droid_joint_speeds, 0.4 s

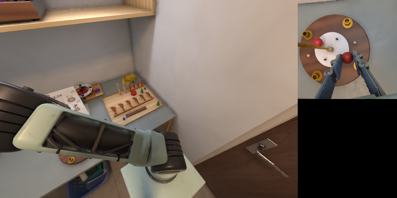R joints -61 46 -20 112 22 7 14, 443 336 95, 34 8 -94, 23 -97 0, 30. Torso joints 434. Base. Camera -13 93 788, 57 -35 -74, -53 -85 0

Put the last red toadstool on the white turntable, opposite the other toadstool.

[-0.06, 0.09, -0.03, -0.17, 0.00, 0.12, 0.04, 0.81, 0.000, 0.000, 0.000, 0.000]
